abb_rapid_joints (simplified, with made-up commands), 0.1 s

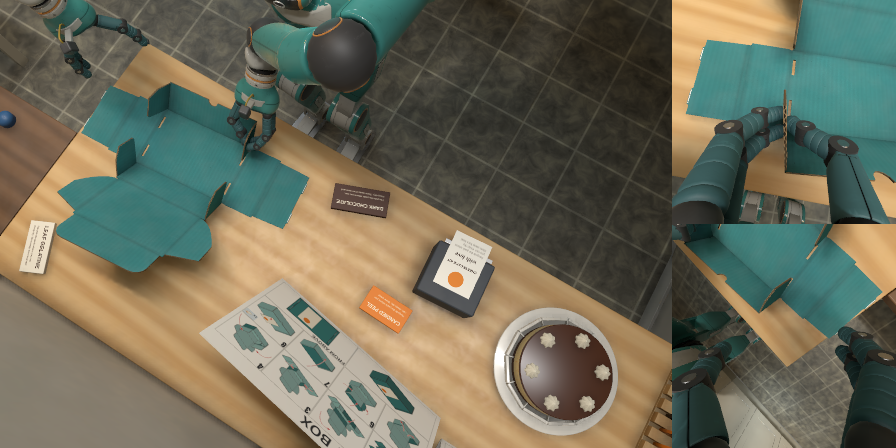R joints 98 77 -84 103 -61 75 -98, 437 -217 155, -9 29 -95, 77 -59 -25, 118, tips 0 -68 145, 12 67 147, -12 67 147. L joints 121 35 -119 130 -126 68 56, 409 79 55, 57 8 -82, 22 -97 5, 0, tips 0 9 144, 12 -6 145, -12 -4 145. Torso joints 479. Base. Camera 636 466 1105, -17 -13 -98, -57 82 -1
T_ROB_R: MoveAbsJ [98.0,76.7,-83.9,103.3,-61.5,75.1,-98.0], v10, fine, tool0;
T_ROB_R: g_MoveTo 118.3;
T_ROB_R: Set_thumb [0.0,-68.5,145.4];
T_ROB_R: Set_index [11.5,66.7,146.6];
T_ROB_R: Set_middle [-11.5,67.2,147.1];
T_ROB_L: MoveAbsJ [121.4,34.9,-119.2,130.5,-126.3,68.0,55.9], v10, fine, tool0;
T_ROB_L: g_MoveTo 0.0;
T_ROB_L: Set_thumb [0.0,8.5,143.8];
T_ROB_L: Set_index [11.5,-5.9,145.4];
T_ROB_L: Set_middle [-11.5,-4.4,144.8];
Set_torso [478.8];
Set_base [0.0,0.0,0.0];

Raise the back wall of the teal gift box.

T_ROB_R: MoveAbsJ [97.9,76.6,-84.0,103.1,-61.5,75.1,-98.0], v10, fine, tool0;
T_ROB_R: g_MoveTo 117.8;
T_ROB_R: Set_thumb [0.0,-67.8,145.9];
T_ROB_R: Set_index [11.5,67.3,147.2];
T_ROB_R: Set_middle [-11.5,67.3,147.0];
T_ROB_L: MoveAbsJ [121.6,40.5,-123.7,134.8,-135.0,63.9,51.9], v300, fine, tool0;
T_ROB_L: Set_thumb [0.0,-18.4,126.8];
T_ROB_L: Set_index [11.5,17.0,132.3];
T_ROB_L: Set_middle [-11.5,16.3,132.2];
